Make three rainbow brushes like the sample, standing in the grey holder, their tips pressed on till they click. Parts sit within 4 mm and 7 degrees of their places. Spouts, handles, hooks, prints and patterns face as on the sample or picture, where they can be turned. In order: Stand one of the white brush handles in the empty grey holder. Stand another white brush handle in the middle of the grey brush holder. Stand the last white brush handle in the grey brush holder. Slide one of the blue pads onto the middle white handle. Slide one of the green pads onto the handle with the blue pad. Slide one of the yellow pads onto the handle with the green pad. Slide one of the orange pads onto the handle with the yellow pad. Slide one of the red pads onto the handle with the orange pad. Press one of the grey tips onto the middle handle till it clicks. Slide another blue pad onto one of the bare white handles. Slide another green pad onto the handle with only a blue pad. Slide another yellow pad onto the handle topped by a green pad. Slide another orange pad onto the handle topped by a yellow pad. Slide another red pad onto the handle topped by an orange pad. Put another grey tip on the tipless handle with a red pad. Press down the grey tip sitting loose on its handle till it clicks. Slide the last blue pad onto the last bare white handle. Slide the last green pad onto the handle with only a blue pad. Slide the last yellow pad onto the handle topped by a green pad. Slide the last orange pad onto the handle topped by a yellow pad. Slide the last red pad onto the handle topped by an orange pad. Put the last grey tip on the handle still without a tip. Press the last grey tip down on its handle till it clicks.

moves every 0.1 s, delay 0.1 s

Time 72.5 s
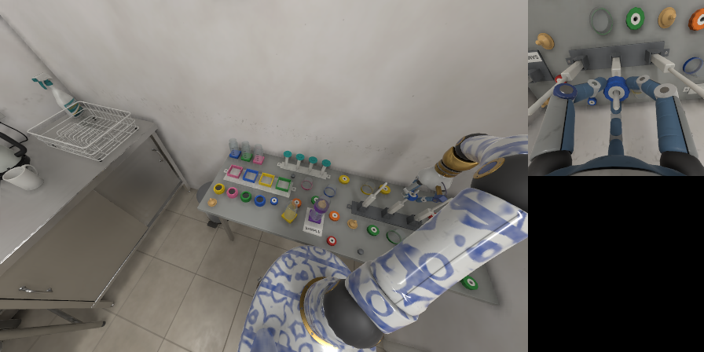C554 R649645337500600499440501580033t500476647i521512646m478513646e597549285

R500522500t500507497i492495497m508495497
R499510499t500502499i497498499m503498499
R500502499t500499500i501500500m499500500
Rt500499500i501501500m499501500
Rt500498500i502501500m498501500
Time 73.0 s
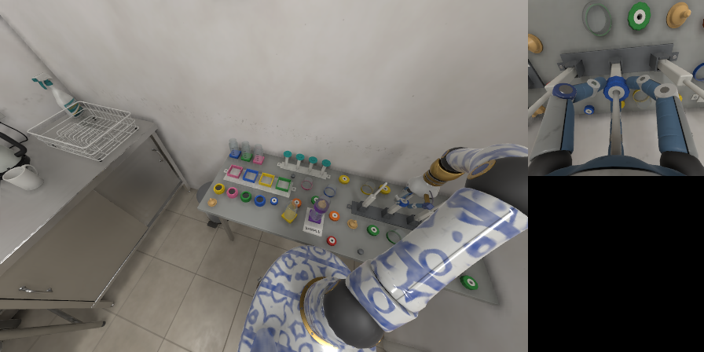C554 R649655337500600499440501580035t500475647i522513647m477513646e599553287

R500500500t500498500i502501500m498501500
Rt500494500i504502500m496503500
Rm497502500
hold
hold
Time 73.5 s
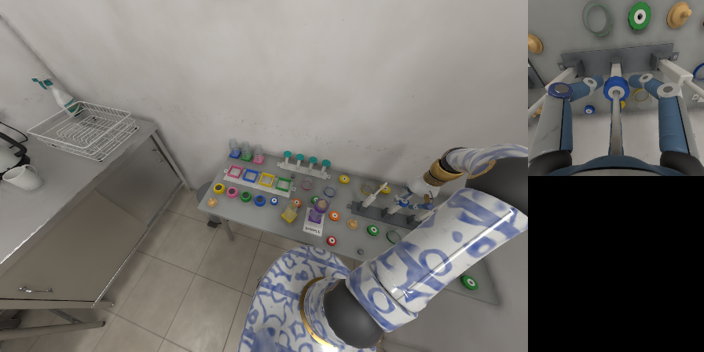C554 R649655337500600499440501580045t500470647i526515647m474515647e599553287

hold
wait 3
R500485500
R500470500t500498500i502502500m498501500
R500459500t500494500i505503500m495503500
R500456500m495503500
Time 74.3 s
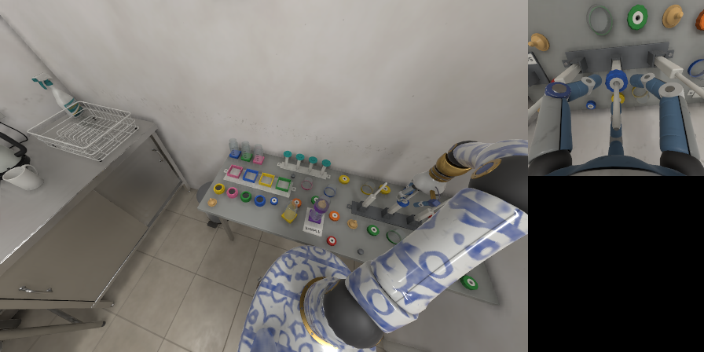C554 R649647337501600500440501580049t500467647i528516647m472516647e598550286

R498466499500501500500
R495482497
R489503492500502501500
R484522488
R480536484500501500500
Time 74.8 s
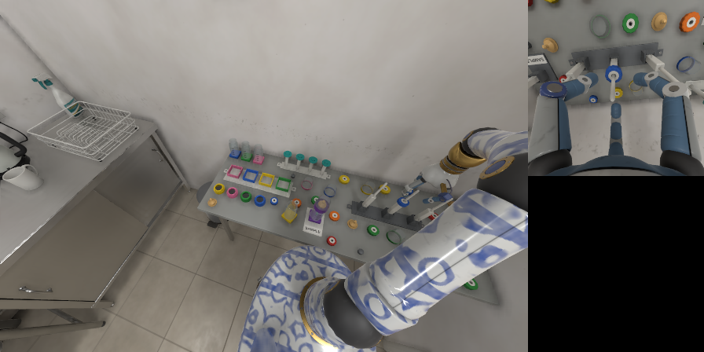C554 R645637334500600500442500581058t500463647i532519647m468519647e593545282

R478543483500501500500
R477546483500501500500
R478546483500502500500
R479546482500502500500
R481544482500502500500
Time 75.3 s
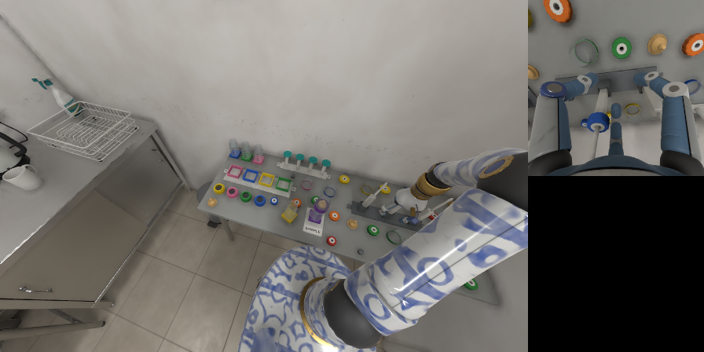C554 R634662325500600500444500583058t500463647i532519647m468519647e592544282

R486537485500503500500
R490528490
R494515494500501500500
R498504498
hold
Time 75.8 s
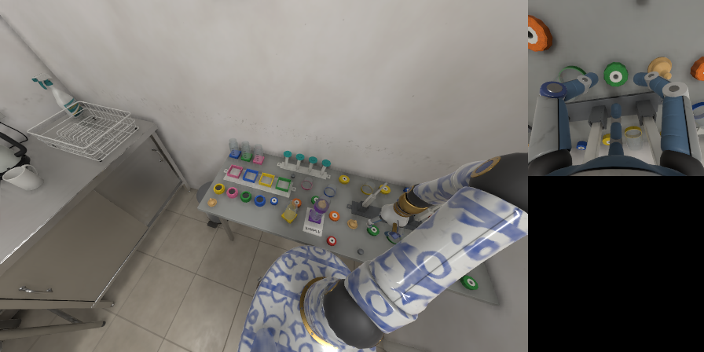C554 R628677319500600500447500585058t500463647i532519647m468519647e595548285

hold
R500513500
R500525499t500503500i497498500m502498500
R500527499500500501500t500505500i495497500m504497500
R500522500t500505500
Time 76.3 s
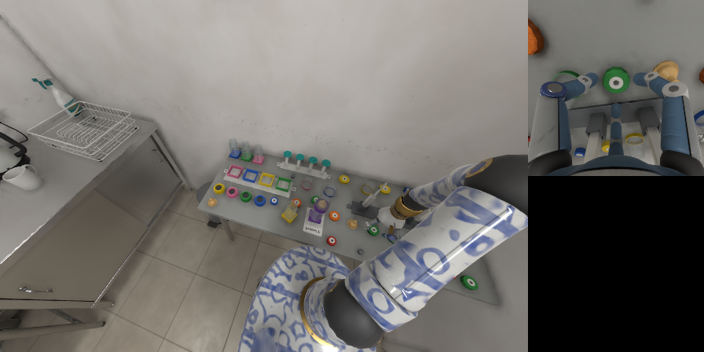C554 R628684319500600500447500585056t500464647i531518647m468518647e598552287

R500512500t500505500i495497500m504498500
R500504500t500505500i495497500m504498500
Rt500505500i495497500m504498500
Rt500505500i495497500m504498500
Rt500503499i496498499m504498499
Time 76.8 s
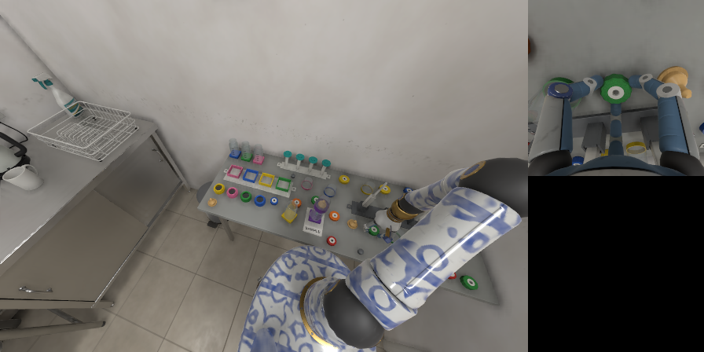C554 R628688319499600500447500585043t500471647i525515647m473515647e601556290

Rt500506498i492495497m508496497
Rt500509496i488493494m512493495
hold
R500497500
R500486500i490493496
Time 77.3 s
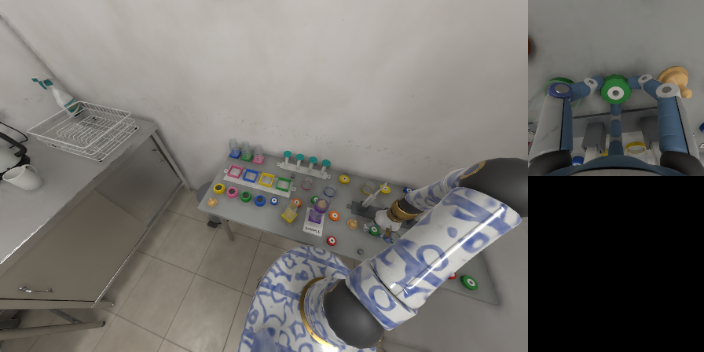C554 R628688319499600500447500585041t500472646i524514646m474515646e601556290

R500474500
R500462500
R500454501
R501451501500500500500
R502450501
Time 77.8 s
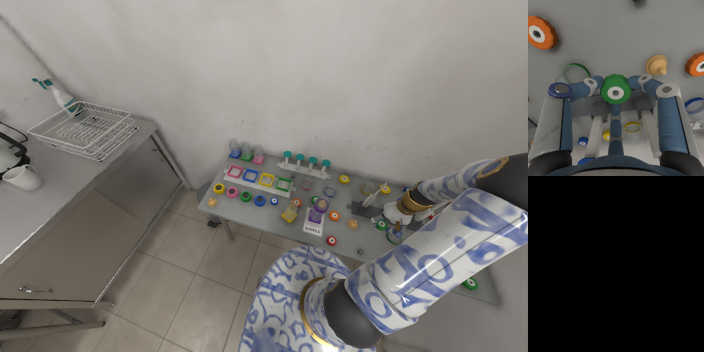C554 R628670320500600500447500585041t500471646i524514646m474514646e594546283

R504450502
R506451505
R510454509
R514457513
R518461519
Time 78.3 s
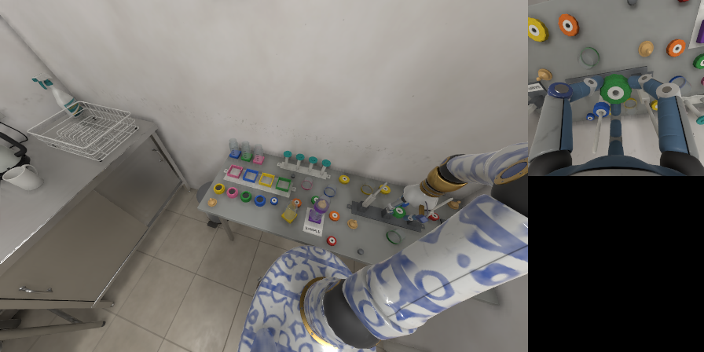C554 R631644322500600501447500585041t500471646i524514646m474514646e584537274

R521464524
R527470526
R531478525
R527489519
R520497514500500499500
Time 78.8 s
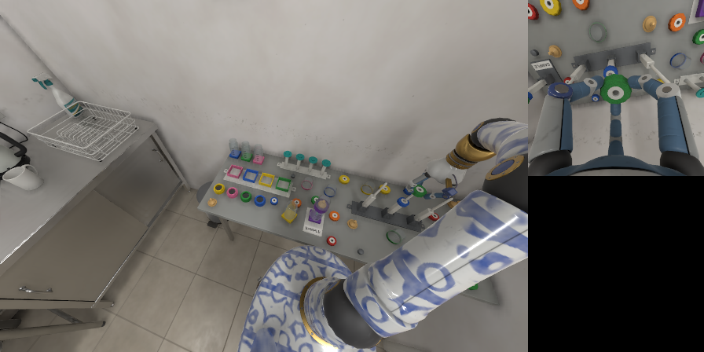C554 R644627334499600500447500585041t500471646i524514646m474514646e589541279

R511500507
hold
R501500500
hold
R500501500
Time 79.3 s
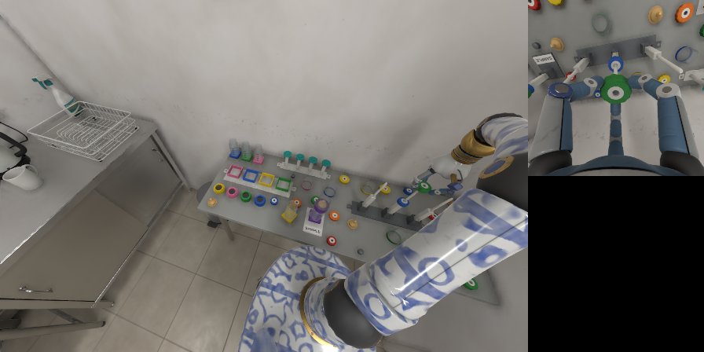C554 R648627337500600500447500585041t500471646i524514646m474514646e593545282

R500504500
R500507499
R500511499
R500515500
R500522500
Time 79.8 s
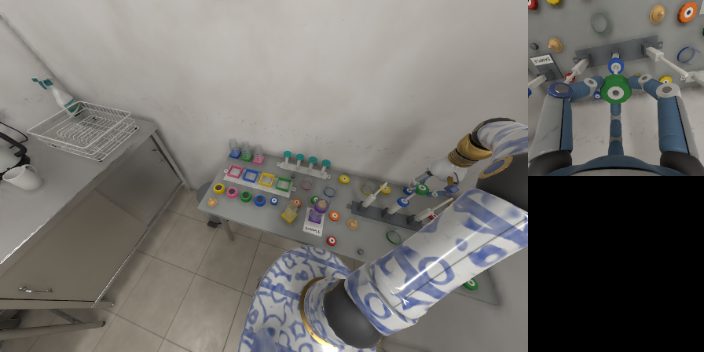C554 R648630337500600500447500585041t500471646i524514646m474514646e593545282

R500528500
R500532500
R500534500
R499528500
R500518500t500506498i492495497m509496497
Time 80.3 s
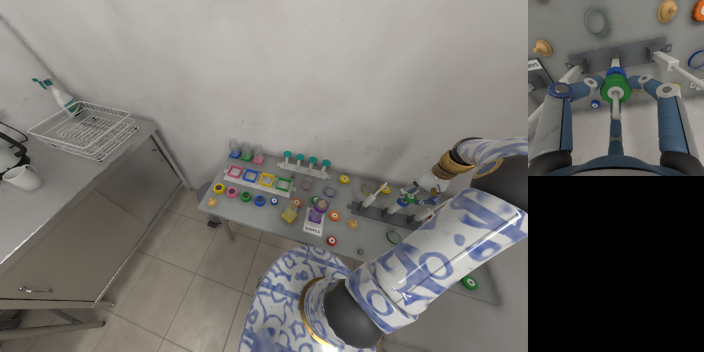C554 R648647337500600500447500585041t500471646i524514646m474514646e597549285

R500509499t500502499i497498499m503499499
Rt500499500i501500500m499500500
Rt500499500i501501500m499501500
Rt500498500i502501500m498501500
Rt500498500i502501500m498501500
Rt500496500i505503500m496502500
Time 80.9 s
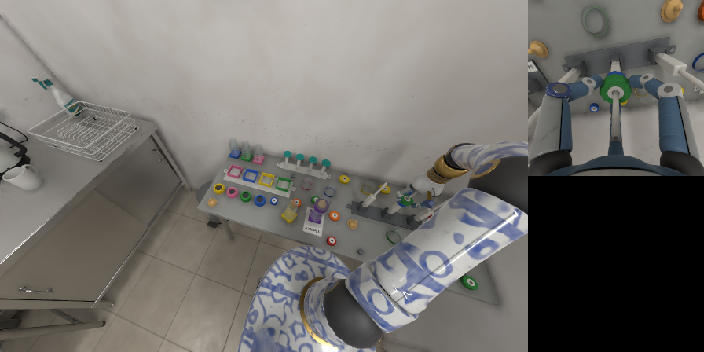C554 R648651337500600500447500585046t500469646i526515647m472516646e598551286

Rt500496500m498502500
hold
hold
hold
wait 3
R500486500
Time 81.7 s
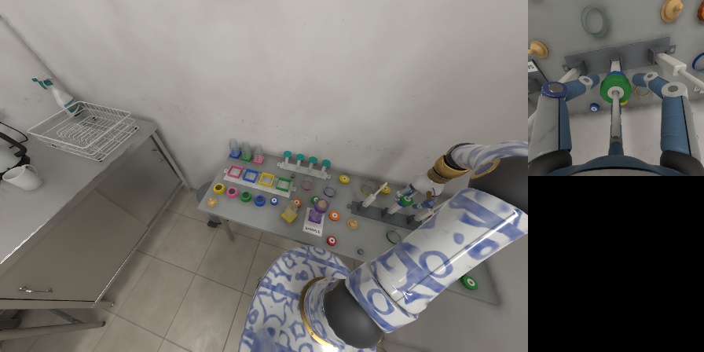C554 R648651337500600500447500585054t500465646i531518647m470518647e598551286

R500472500t500497500i502501500m497501500
R500464500t500495500i504503500m495503500
R500464500
R502474495
R505487488
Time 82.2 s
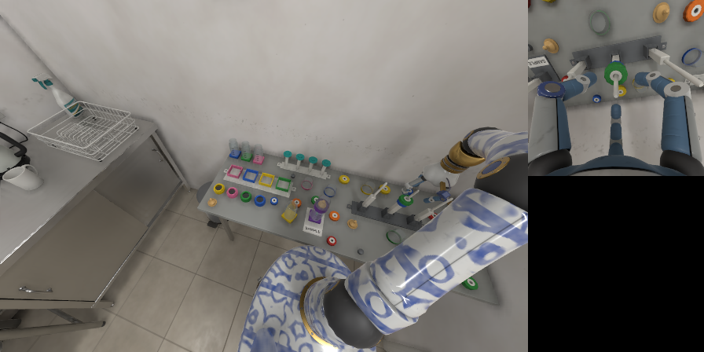C554 R648635337501600500447500585063t500460647i534520647m466520647e594546283

R509505479i501500500
R513519471
R514527466
R514530463
R514531462
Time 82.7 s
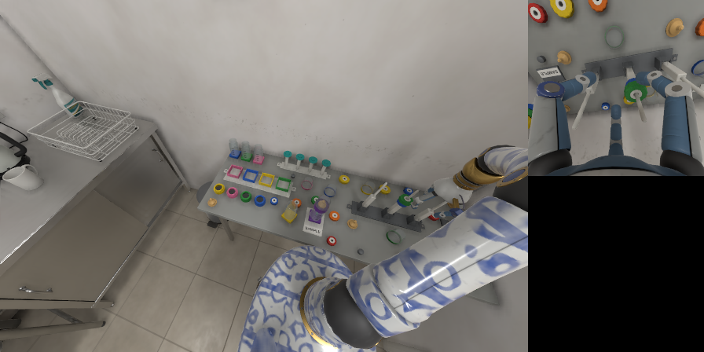C554 R654643322500600500447500585065t500460646i535520647m465520647e596545278

R514532461
R514532461
R513531462
R512532462500500500500
R513531463
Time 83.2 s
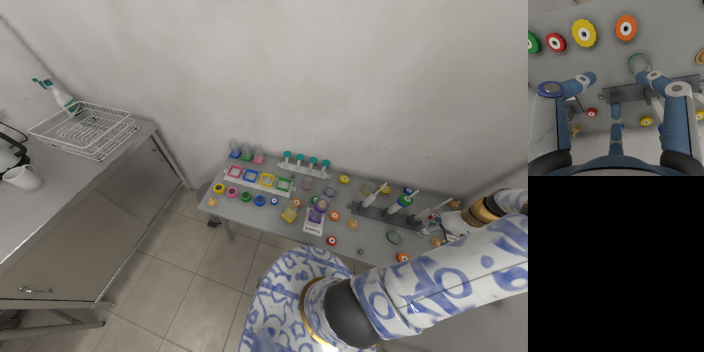C554 R662660301500600500447500585065t500460646i535520647m465520647e604549271

R513531463
R512529465
R509524470
R507518478
R504510489
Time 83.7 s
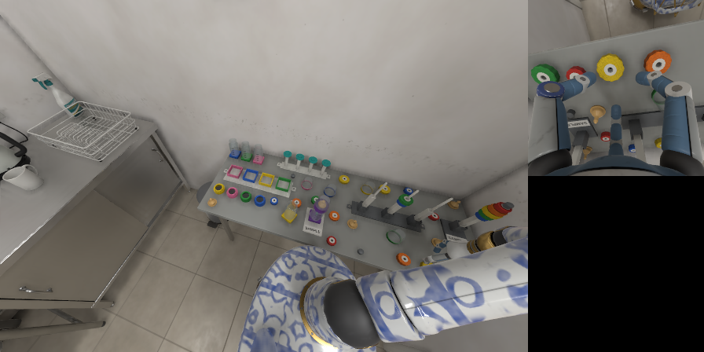C554 R668675283500600500447500585065t500460646i535520647m465520647e613556264

hold
hold
R500499500
R500502499
R500512498
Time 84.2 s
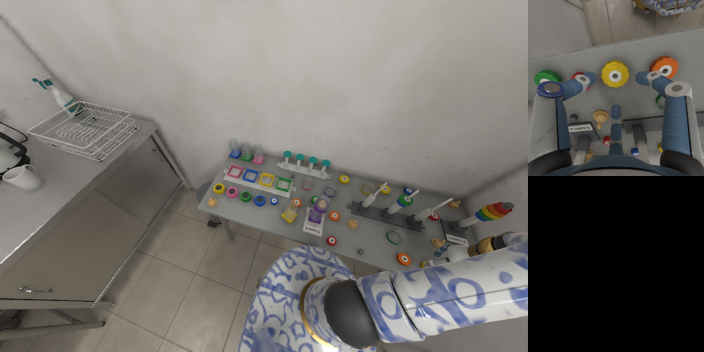C554 R669677281500600500447500585065t500460646i535520647m465520647e615557263

R500523497t500503500i498499500m502498500
R500525498t500505500i496498500m504497500
R500521500
R499512500t500505500i496497500m504498500
Rt500505500i496497500m504498500
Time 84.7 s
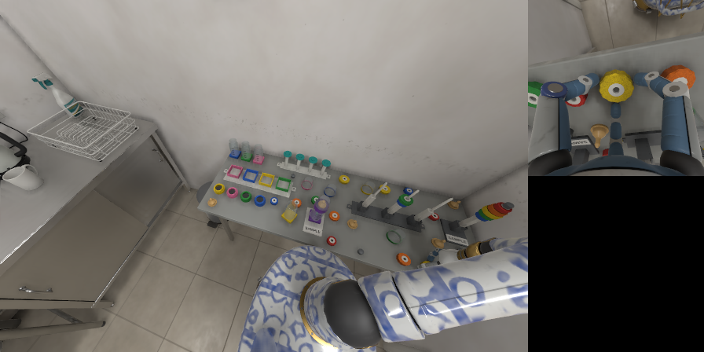C554 R669688281500600500447500585057t500464647i532518647m468518647e619563263

Rt500505500i496497500m504498500
Rt500505500i495498500m504498500
Rt500501500i499500500m501500500
Rt500503499i495497499m505497499
Rt500506498i491494497m509495497
Rt500509497i488493496m512493496
R500498500
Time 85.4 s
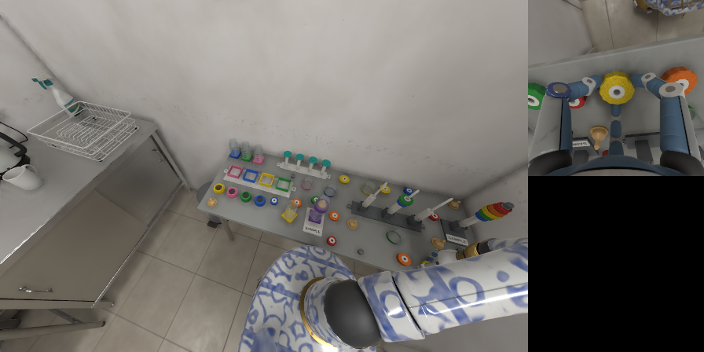C554 R669688281500600500447500585048t500469647i528516647m472516647e619564264

R500486501i489494496
R499472503
R497461508
R495455515
R493454521
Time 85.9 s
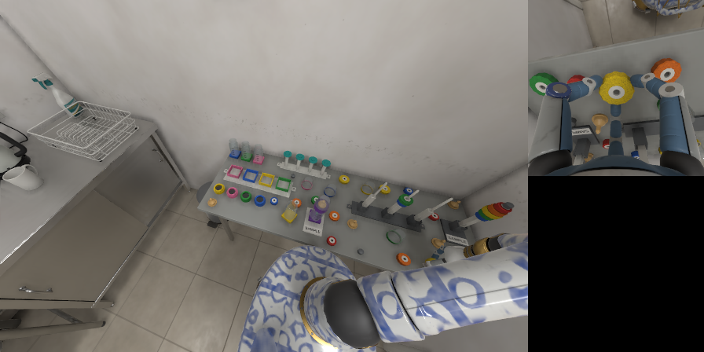C554 R668678282501600500447500585047t500470646i527516647m472516646e615557263

R491455526
R490458530
R489460531
R488461533
R488462534
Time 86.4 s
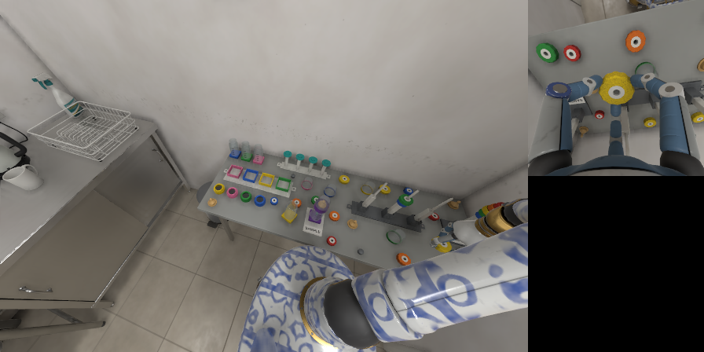C554 R663654296501600500447500585047t500470646i527516647m472516646e603546267

R487465536
R487467538
R486471541
R485474543
R485478543
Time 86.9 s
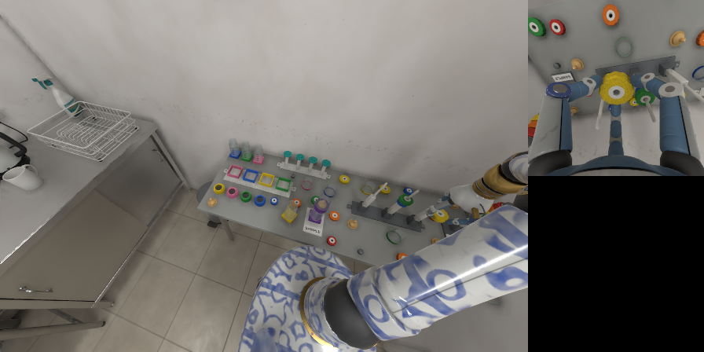C554 R656635317501600500447500585047t500470646i527516647m472516646e595542273

R486483542
R489490534
R493496524
R496500512
hold
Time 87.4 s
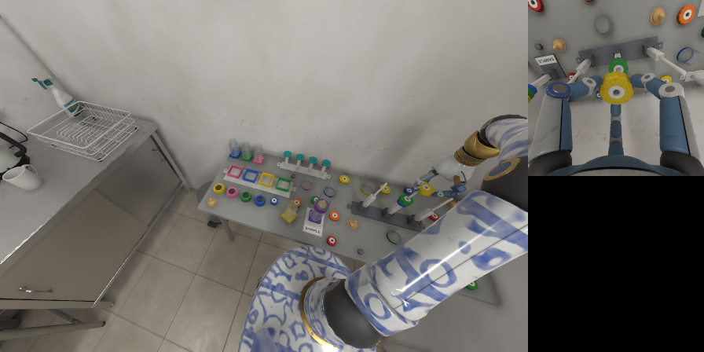C554 R649627336500600500447500585047t500470646i527516647m472516646e593545281

hold
hold
hold
hold
R500504499i490493496
R500509498
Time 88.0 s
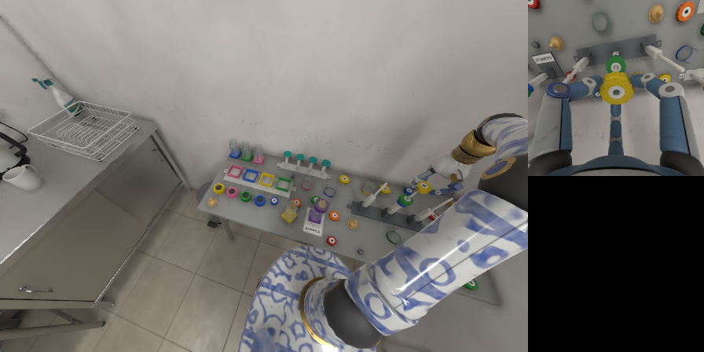C554 R649627337500600500447500585047t500470646i527516647m472516646e593545282

R500514498
R500518499
R500526500
R500532500
R499529500
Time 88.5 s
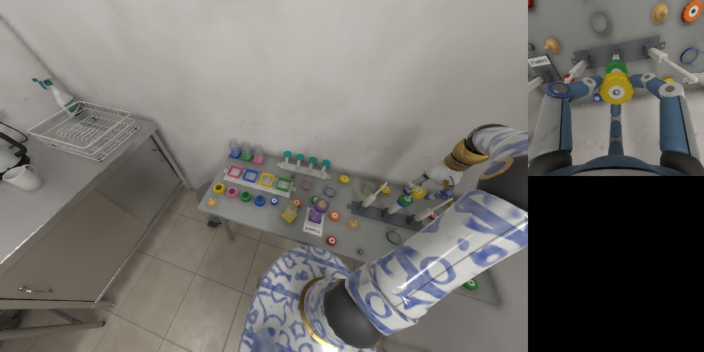C554 R649636337500600500447500585047t500470646i528515646m472516646e595547283

R499521500t500506498i492495497m508496497
R500510499t500502499i497498499m503499499
Rt500499500i501500500m499500500
R500500500t500499500i501501500m499501500
Rt500498500i501501500m498501500
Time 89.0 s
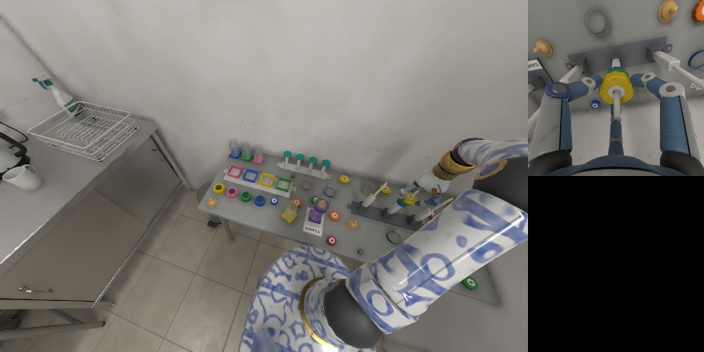C554 R649646337500600500447500585049t500468646i529516647m471516646e597549284

Rt500498500i502501500m498501500
Rt500494500i504502500m496502500
Ri504502500
hold
Ri501501500
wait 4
R500486500
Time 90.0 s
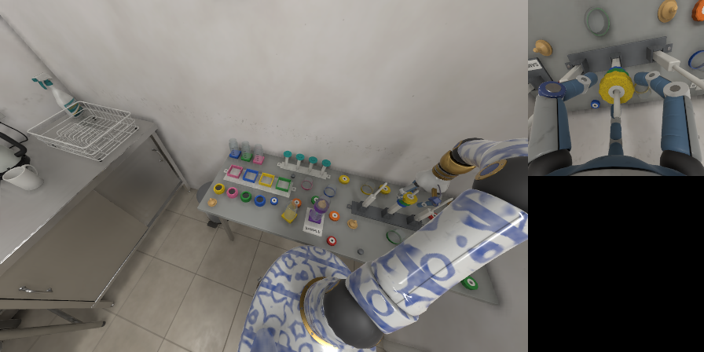C554 R649646337500600500447500585060t500462646i533519647m467519647e597549284

R500473500i499500500m501500500
R500469498500502500500t500501500
R501475496499504501500
R503490489499506501500
R505507480500507500500
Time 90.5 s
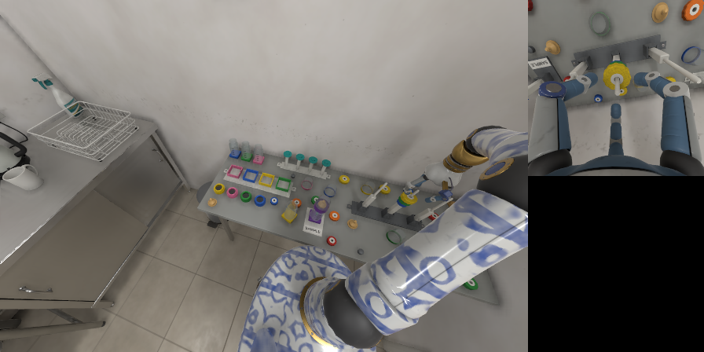C554 R649635336500600500448500586060t500462646i533519647m467519647e595546282

R507521472500507500500
R506531467500506500500
R504535464500505500500
R502535462500505500500
R500534462500505500500
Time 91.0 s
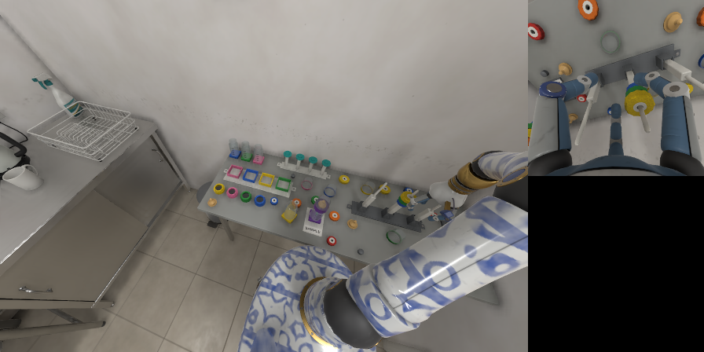C554 R652646321500600500460500591059t500462646i532519647m467519647e596545277

R498534462500504500500
R496534462499504500500
R495534463499505500500
R493534466500506500500
R491532468500506500500
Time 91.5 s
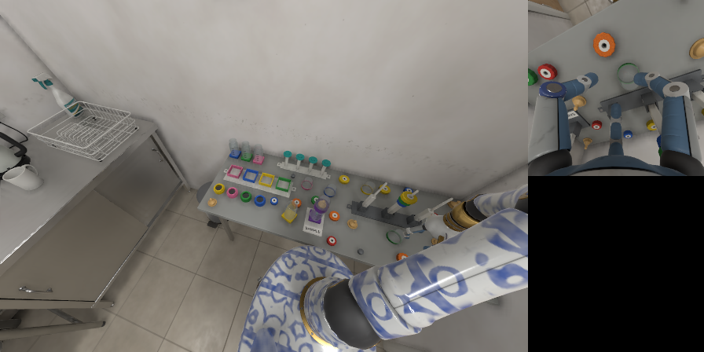C554 R651663302499600500467500594059t500462646i532519647m467519647e601546272

R493524476500507499500
R495515485499507500500
R497507493499505500500
hold
R500499500500500500500
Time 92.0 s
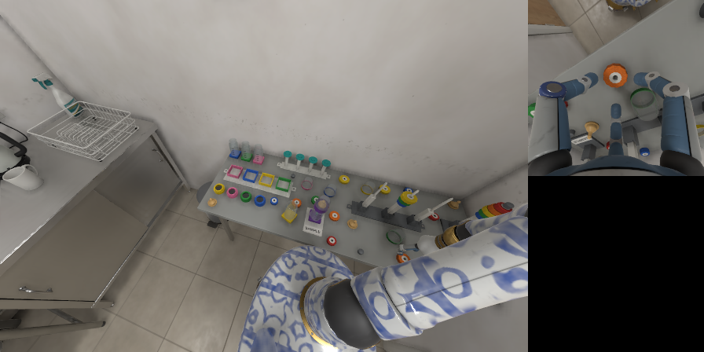C554 R647677289500600500479500598059t500462646i532519647m467519647e604549270

hold
R501502500
R501513500
R502523500501499499500t500503500i498498500m502499500
R501526500t500505500i496497500m504497500
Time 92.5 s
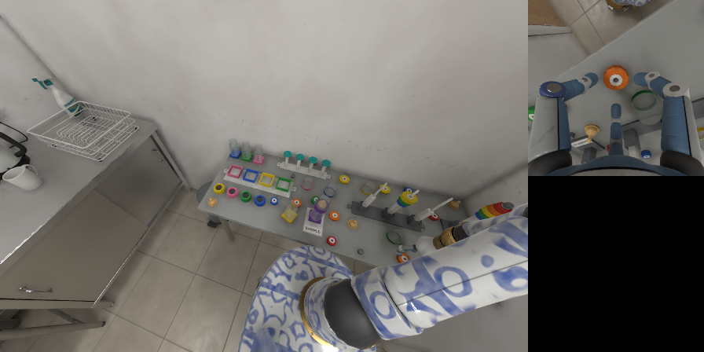C554 R648681289500600500479500598059t500463646i532519647m467519647e606550270

R500522500500500500500i496497500
R500512500t500505500i495498500m504498500
Rt500505500i495498500m504498500
R499500500t500505500i495498500m504498500
Rt500505500i496497500m504498500
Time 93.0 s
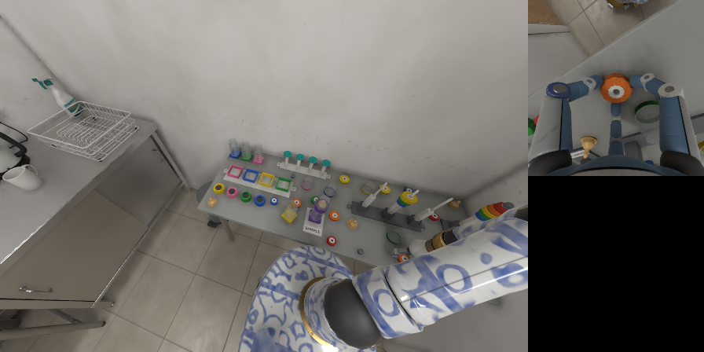C554 R648688289500600500479500598045t500470646i526515647m473516647e611556272

Rt500501500i499499500m501499500
Rt500504499i495496498m506497498
Rt500507497i490494496m510494496
Rt500509496i488493495m512493495
R500498500m511494496
R500487500500499500500t500508497
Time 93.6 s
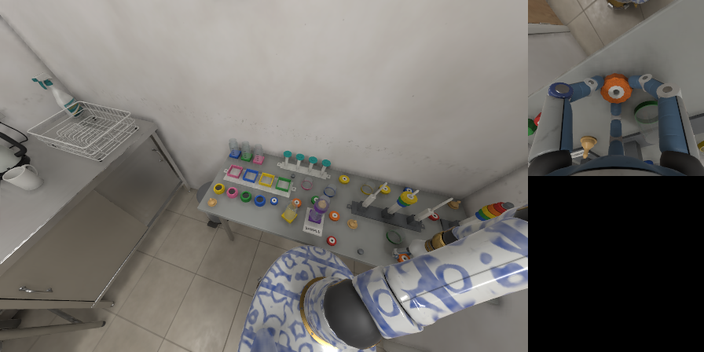C554 R648688289500600500479500598041t500472646i525514646m474515646e611556272

R500474500500498500500
R501462502500496500500
R501454504500495500500
R501452508500493500500
R501452513500493500500
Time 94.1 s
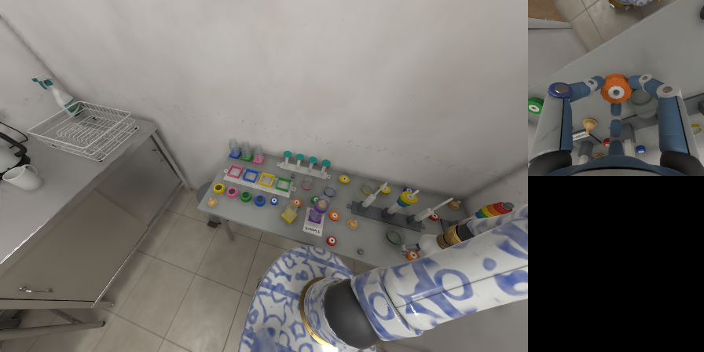C554 R648673290500600500473500596041t500472646i524514646m475515646e603547268

R502456521500492501500
R502460528500492501500
R504463533500492500500
R504465535500491500500
R503467536500490501500
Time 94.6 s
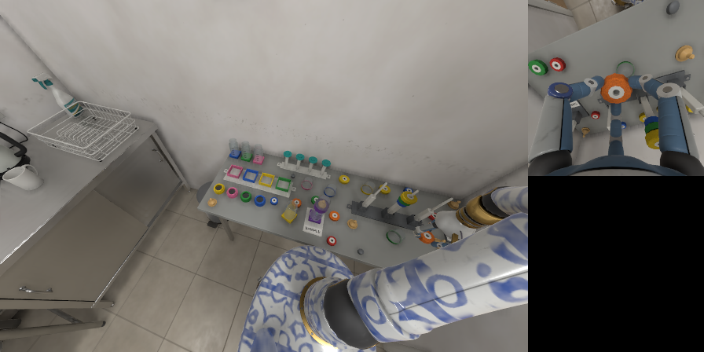C554 R649649302501600500460500591041t500472646i524514646m475515646e593539268

R502468537500490501500
R501470539500491500500
R499473541500491500500
R498477542500491500500
R497481540501491500500
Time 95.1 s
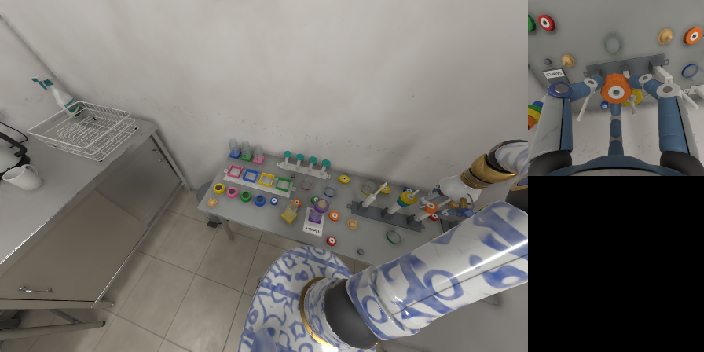C554 R650632323500600500444500583041t500472646i524514646m475515646e592541274

R497490531501492500500
R498498519500493500500
R499501509500495500500
hold
R500499500501500499500
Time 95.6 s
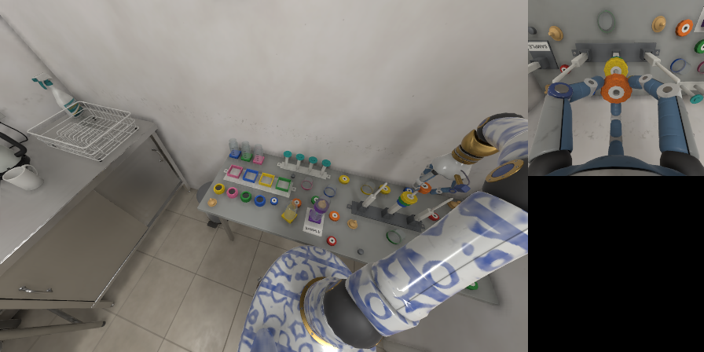C554 R649627337500600500433500574041t500472646i524514646m475515646e594545281

hold
hold
hold
hold
R500504499
R500508498
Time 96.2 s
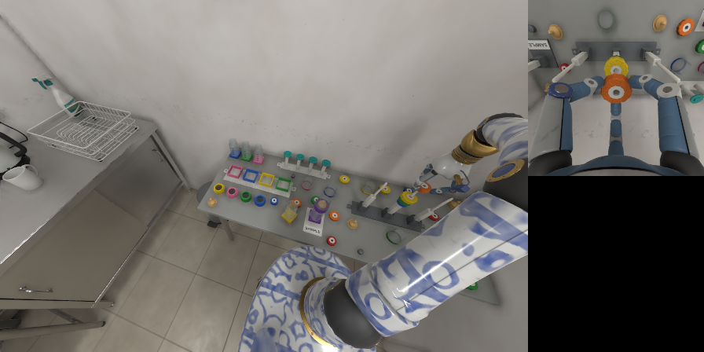C554 R649627337501600500433500574041t500472646i524514646m475515646e594545280

R500511499
R500514500
R500520500
R499524499
R499522500
